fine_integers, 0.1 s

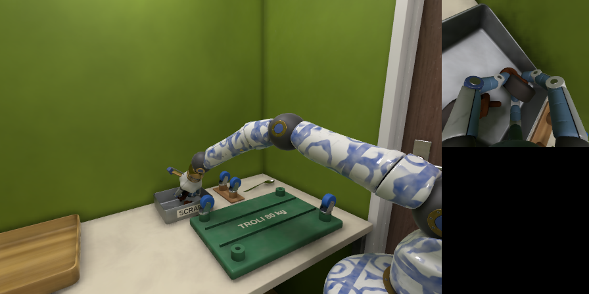R 853 9 55, 70 -11 -71, 5 -98 20, 26, tips 0 -19 144, 18 10 145, -20 12 146. Base. Camera 63 504 486, 72 -65 -25, -68 -73 -4
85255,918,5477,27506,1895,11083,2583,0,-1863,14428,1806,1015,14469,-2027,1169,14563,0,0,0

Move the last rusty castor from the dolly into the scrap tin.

85176,901,4852,27491,1905,11097,1105,-200,644,13022,-1788,-643,11819,2183,-852,10917,-2,-1,-4
